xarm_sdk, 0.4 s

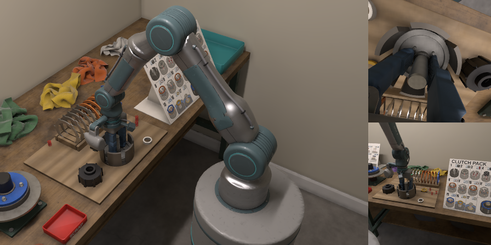R 505 153 46, -2 3 -100, -28 96 3, 33. Base. Camera -407 745 1108, 52 -55 -65, -69 -72 5
arm.set_servo_cartesian([504.9, 152.8, 45.9, 178.3, -0.5, -163.8])
arm.set_gripper_position(316)
base.move(0.0, 0.0, 0.0)

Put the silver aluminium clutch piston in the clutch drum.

arm.set_servo_cartesian([505.1, 152.9, 42.4, 178.3, -0.5, -163.4])
arm.set_gripper_position(460)
